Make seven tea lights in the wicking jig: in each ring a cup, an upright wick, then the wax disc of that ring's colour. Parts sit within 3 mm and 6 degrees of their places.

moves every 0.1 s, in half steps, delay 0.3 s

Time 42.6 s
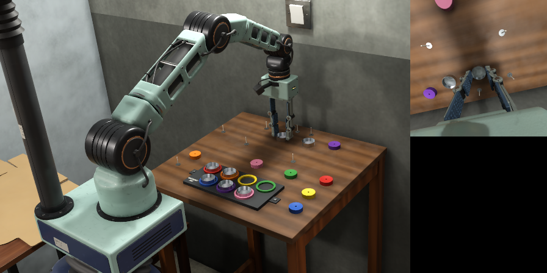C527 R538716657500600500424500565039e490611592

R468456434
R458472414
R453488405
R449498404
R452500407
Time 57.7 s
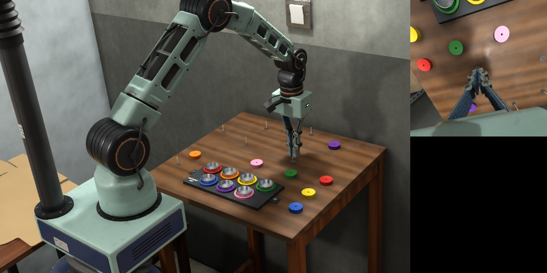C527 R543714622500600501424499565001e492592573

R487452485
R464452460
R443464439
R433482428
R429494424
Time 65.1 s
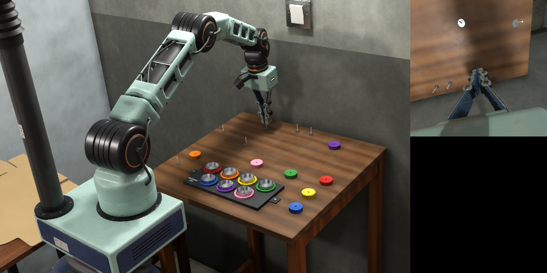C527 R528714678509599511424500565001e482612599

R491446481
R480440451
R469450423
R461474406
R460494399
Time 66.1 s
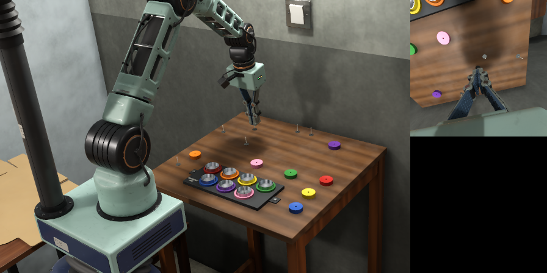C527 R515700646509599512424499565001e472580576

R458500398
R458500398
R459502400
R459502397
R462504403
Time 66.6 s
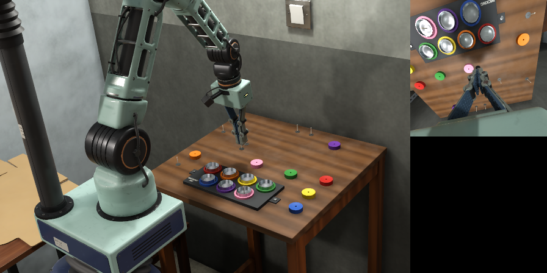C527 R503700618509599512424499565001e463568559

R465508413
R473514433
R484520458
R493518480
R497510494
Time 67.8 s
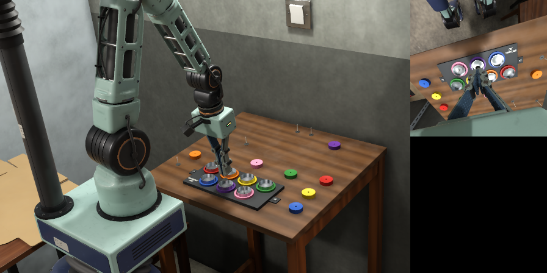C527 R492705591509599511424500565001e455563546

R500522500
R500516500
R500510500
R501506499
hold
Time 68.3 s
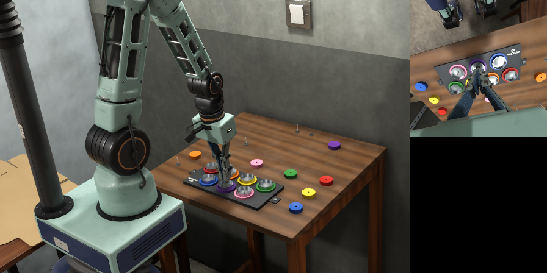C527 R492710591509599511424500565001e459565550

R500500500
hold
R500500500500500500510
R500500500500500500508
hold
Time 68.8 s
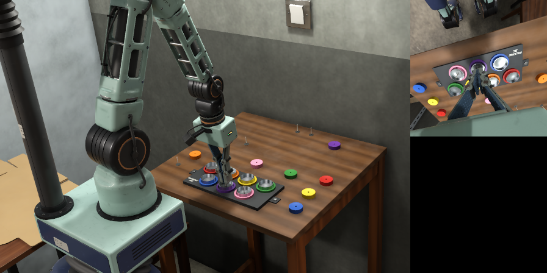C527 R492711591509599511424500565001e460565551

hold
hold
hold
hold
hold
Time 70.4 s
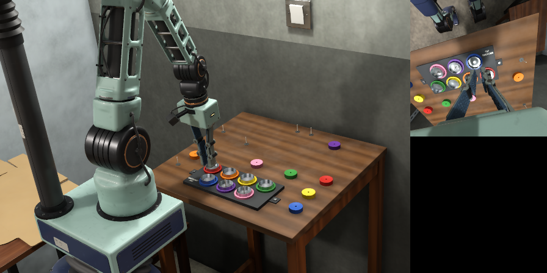C527 R478705609505600506424500565014e453566558

R445504568497500505500
R454508557498500504500e503522540
R468512539
R482516524500500503500
R492510509
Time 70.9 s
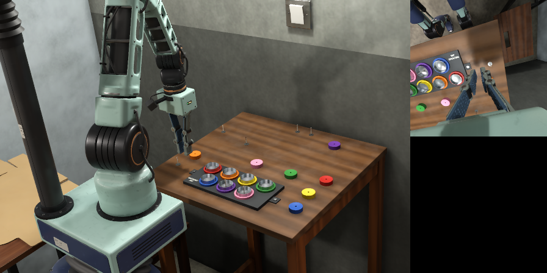C527 R463706628501600501424500565014e452570570

hold
hold
hold
R500514500
R500528500
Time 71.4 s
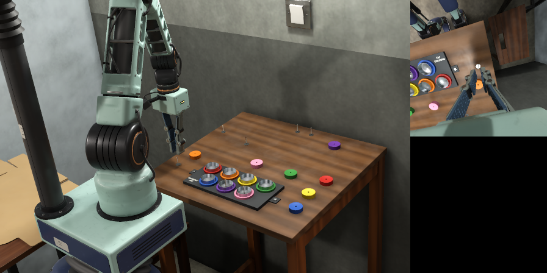C527 R458708634500600500424500565014e453573575

R500530500
R500522500
R500512500
hold
hold
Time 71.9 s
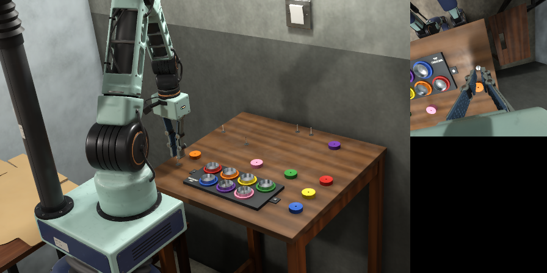C527 R458713634499600500424500565014e453575578

hold
R500500500500500500486
hold
hold
hold
hold
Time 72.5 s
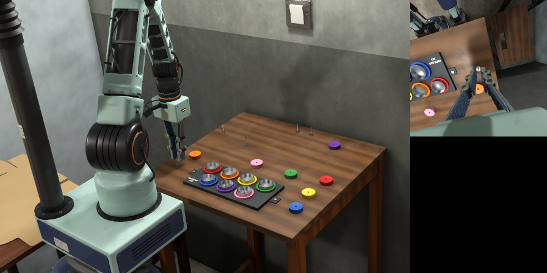C527 R458714634500600500424500565012e453576579

hold
R500488500
R500468500
R509450486
R526440466
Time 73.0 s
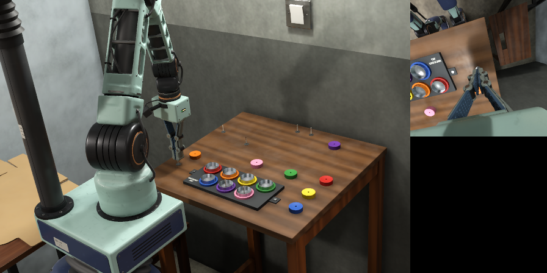C527 R458714634500600500424500565001e453576578

R541450444500500500500
R552474427
R557492420
R558500418
R555504424
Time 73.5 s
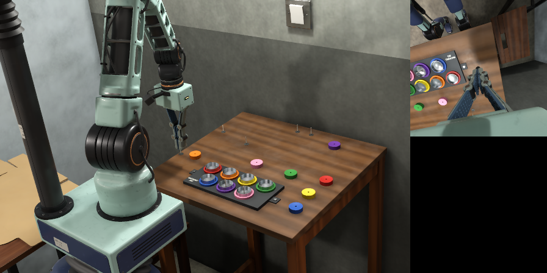C527 R464701625500600501424499565001e453568563

R549510432
R537516445
R522520470
R509516486
R503508495
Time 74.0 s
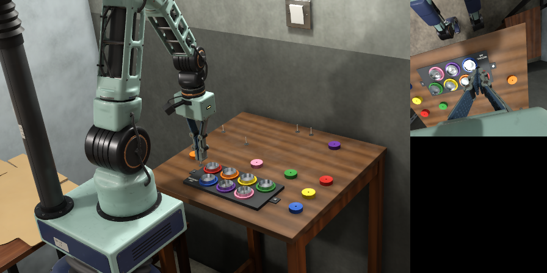C527 R479703604499600501424499565001e455565554

hold
hold
hold
hold
R499512501
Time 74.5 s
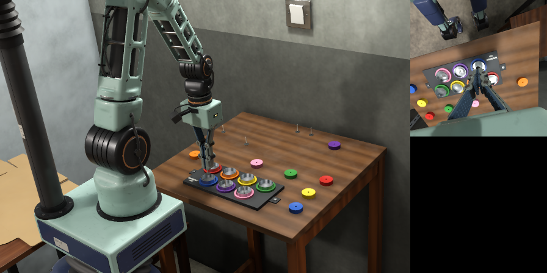C527 R481705601500600500424500565001e456565555

R499524501
R500526500
R500520500
R500516500
R500512500
R500506500
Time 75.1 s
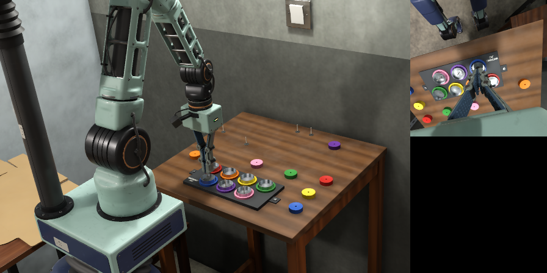C527 R481709601500600500424500565001e458567558

hold
hold
R500500500500500500510
R500500500500500500508
hold
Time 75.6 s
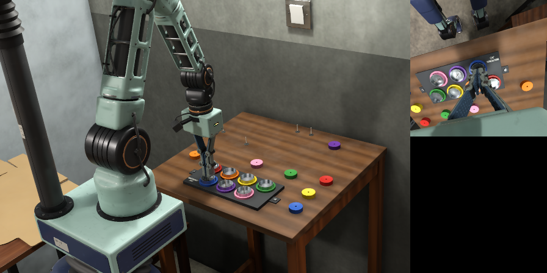C527 R481712602500600500424500565001e459568560

hold
hold
hold
R500480503
R502462511
R507466547
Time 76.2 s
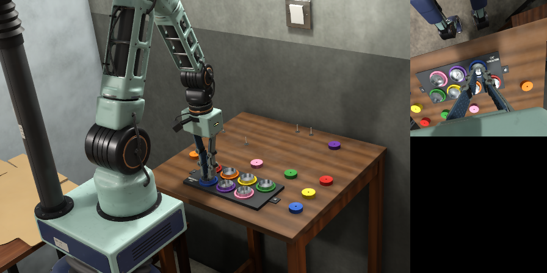C527 R481712601500600500424500565014e459568560

R512482583
R515494601
R515498601
R515500601
R515502601
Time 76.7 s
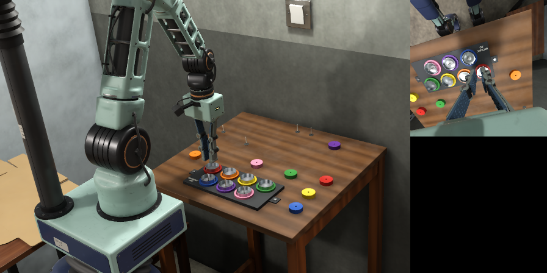C527 R483705617500600500424500565014e460569564

R517502603
R515500601
R515500601
R515500601
R517502603
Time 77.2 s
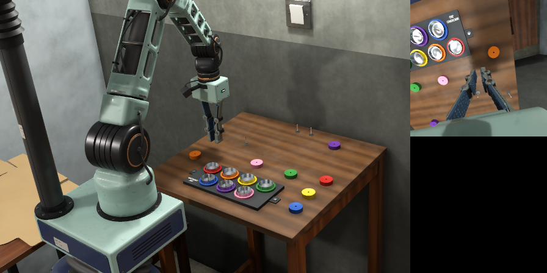C527 R487705642500600499424500565014e464578577

R515502601
R515504591
R512508580
R510512556
R505514530
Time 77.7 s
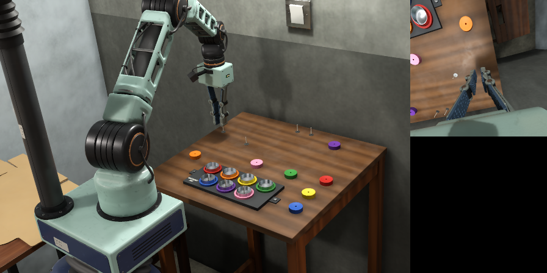C527 R491705670499600499424500565014e467594594

R504508513
R503504506
hold
hold
R500514500
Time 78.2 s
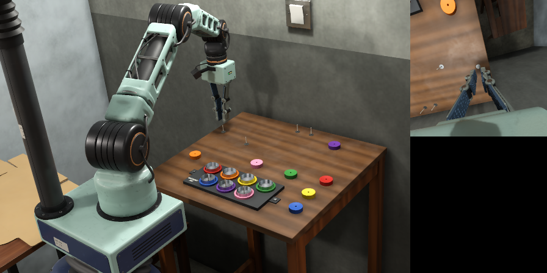C527 R493708680500600500424500565014e468606602

R500526500
R500530500
R500522500
R500512500
hold
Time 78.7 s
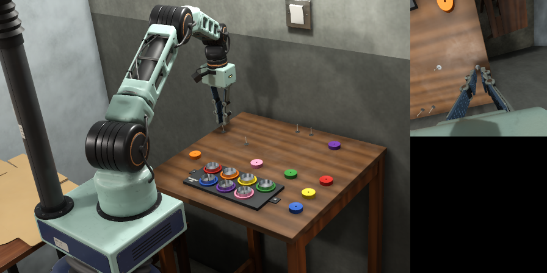C527 R493712680500600500424500565014e469608603

hold
R500500500500500500486
hold
hold
hold
hold
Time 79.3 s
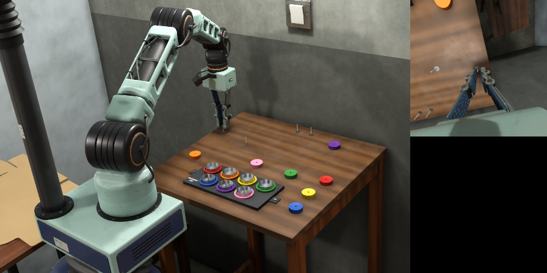C527 R493714680500600500424500565010e469609604

hold
R501496499
R501478499
R500456494
R495442470
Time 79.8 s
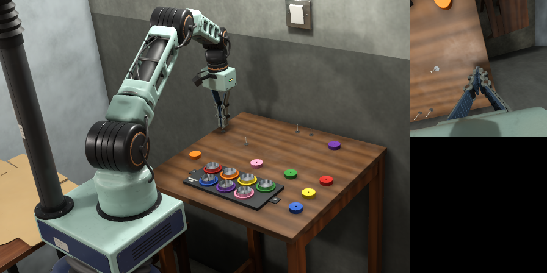C527 R493714680500600500424500565001e469609604

R491442441
R488462417
R486484403
R486498397
R486498397
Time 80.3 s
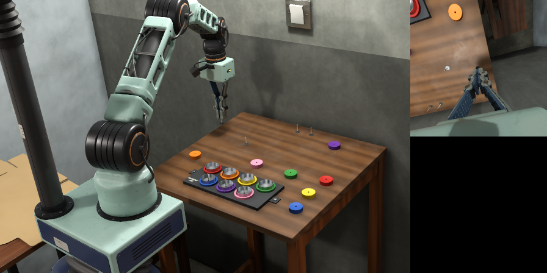C527 R492703674500600501424500565001e467598597

R486500397
R486500397
R485500396
R486502400
R488508409
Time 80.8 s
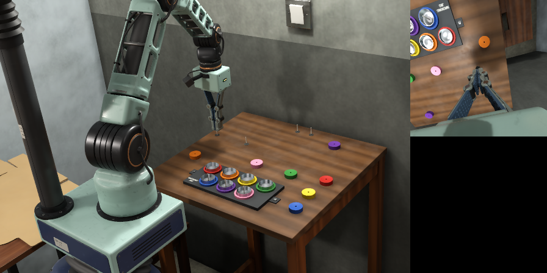C527 R489701646500600501424499565001e464579579

R490512423
R493516450
R494520473
R499514490
hold
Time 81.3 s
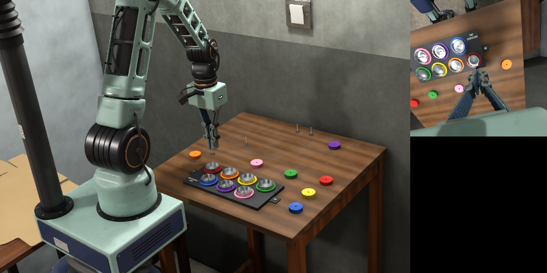C527 R485702621500600501424500565001e460570564

R500500500
hold
R500502500
R500512500
R499522501
R499524501
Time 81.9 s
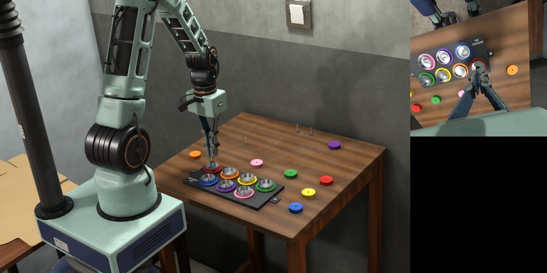C527 R484705617500600500424500565001e460570564

R499522501
R499516499
R500512500
R500506500
hold
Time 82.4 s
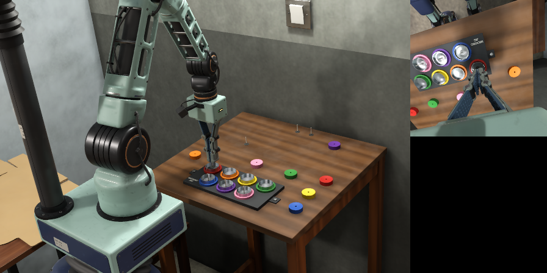C527 R484710617500600500424500565001e462572568

hold
R500500500500500500510
R500500500500500500508
hold
hold
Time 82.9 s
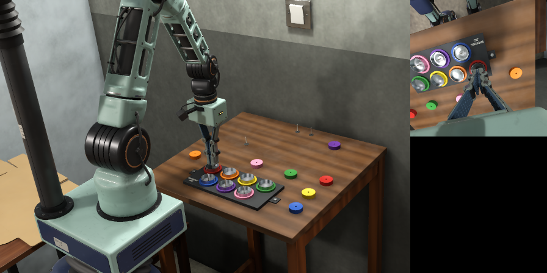C527 R484712617500600500424500565001e462572568

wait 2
R501480504
R509462513
R529466541
R548482569
R559496584
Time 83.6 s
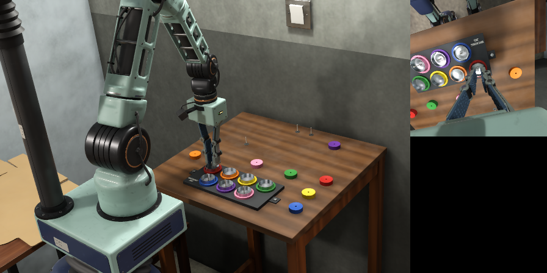C527 R484710618500600500424500565014e461572567

R559500584e543544548
R559502584
R560502586
R552506577
R544508565
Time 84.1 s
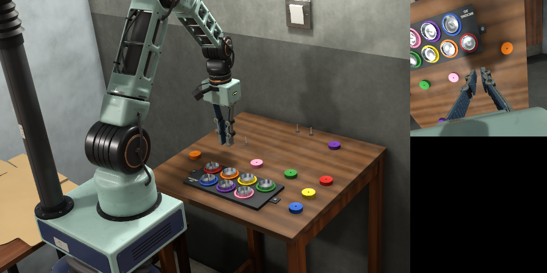C527 R498705637500600499424500565014e470581578

R530512546
R518514527
R508510512
hold
hold
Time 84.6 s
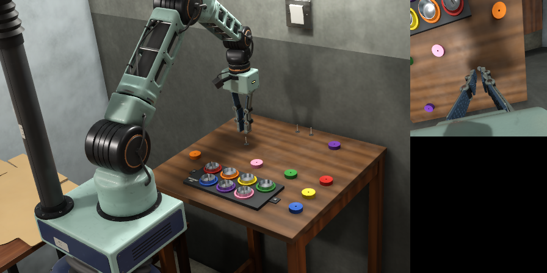C527 R510707654499600499424500565014e477593588

hold
R500514500
R500528500
R500532497
R501522499
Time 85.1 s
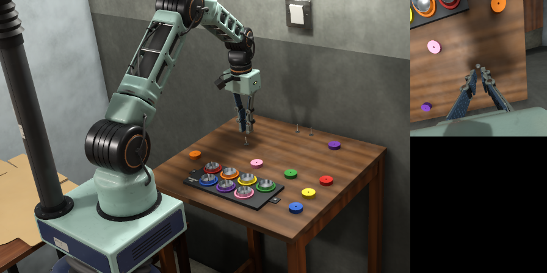C527 R511708655500600500424500565014e477594588

R500512500
hold
hold
hold
R500500500500500500486
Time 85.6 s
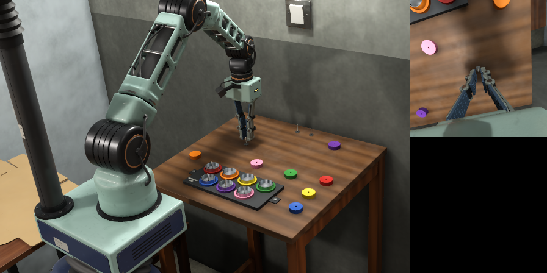C527 R511714655500600500424500565014e478596590

hold
hold
hold
hold
hold
R500488500
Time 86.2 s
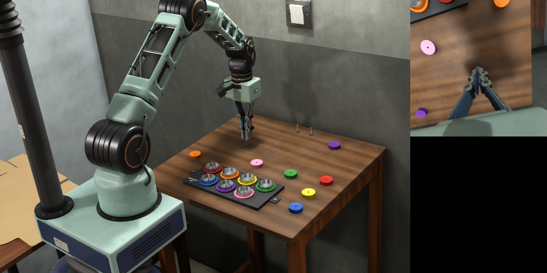C527 R511714655500600500424500565001e478596590

R500468500
R497450484
R488440460
R481450434
R475472415
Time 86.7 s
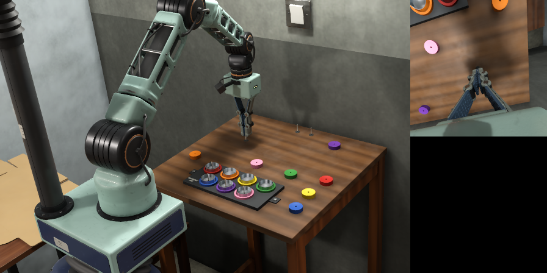C527 R511709655500600500424500565001e477595589

R471492405
R470498403
R470500403
R471502405
R473506409
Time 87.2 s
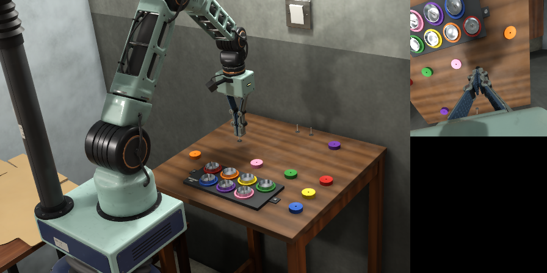C527 R504701634500600501424500565001e471579574

R476508419
R482514441
R491520465
R497518484
R499508496
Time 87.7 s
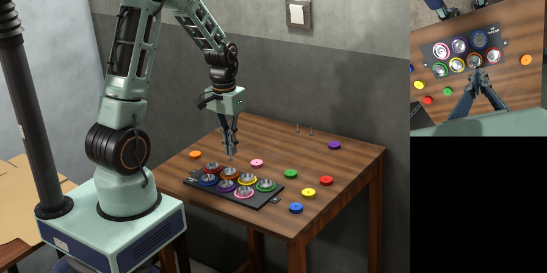C527 R497703609500600501424500565001e464569559

hold
R500500500
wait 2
R500512500
R500524500
R501526501
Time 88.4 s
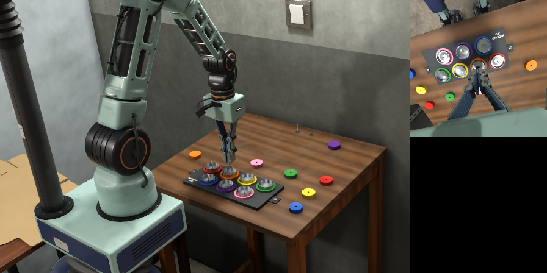C527 R496705607500600500424500565001e464569560

R500522500
R499516501
R499510501
R500506500
hold
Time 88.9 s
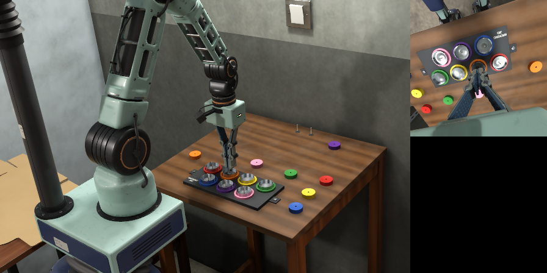C527 R496711607500600500424500565001e467571563

hold
R500502500500500500510
R500502500500500500508
hold
hold
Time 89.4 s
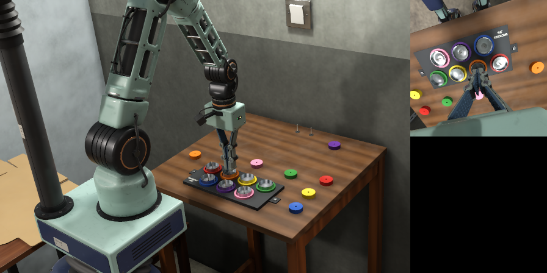C527 R496712607500600500424500565001e467572563

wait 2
R501478501
R507458507501500499500
R531462532503500497500
R556478560504500496500
R569492575506500495500
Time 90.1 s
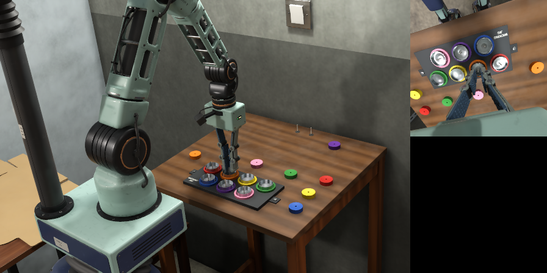C527 R496710607500600500424500565014e467571562

R572496578507500493500
R572498578507500493500
R569502578507500493500
R571502579510500494500
R572500578510500494500
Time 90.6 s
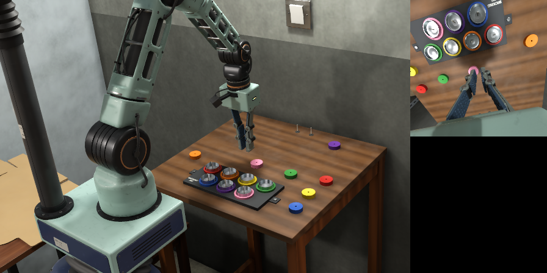C527 R511704623504600505424500565014e471575567

R571500576507500493500
R569500578507500493500
R572502581509500492500
R572502578509500492500
R565504570509500492500
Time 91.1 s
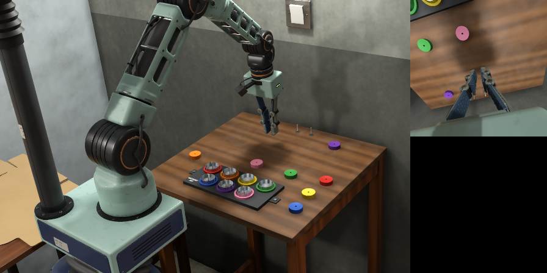C527 R532704646509599511424500565014e483590579

R555508558507500493500
R537512542
R523516525503500497500
R509510510503500497500
hold
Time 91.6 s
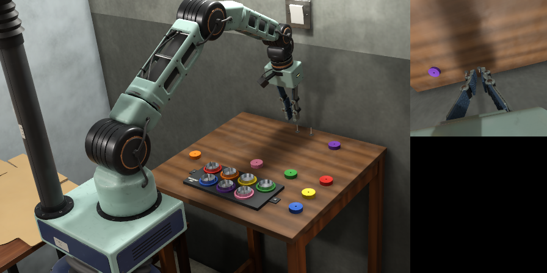C527 R550705664515597517424500565014e490606588

hold
R500514500
R501530501
R500532500
R500524500
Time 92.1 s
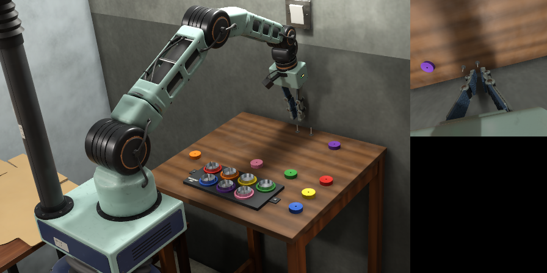C527 R551707666516597519424500565014e491608589

R500512500
hold
hold
hold
R500500500500500500486
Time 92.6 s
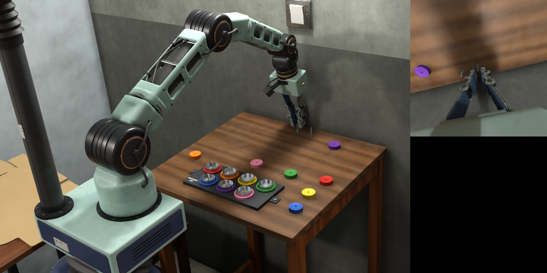C527 R552713667516597519424500565014e491610590

hold
hold
hold
hold
hold
R500486500
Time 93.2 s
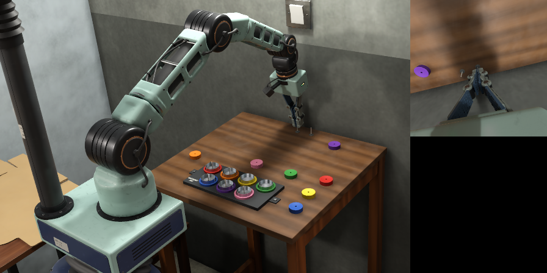C527 R552713667516597519424500565001e491610590

R499464499
R488444481
R472440453
R456454429
R446476412
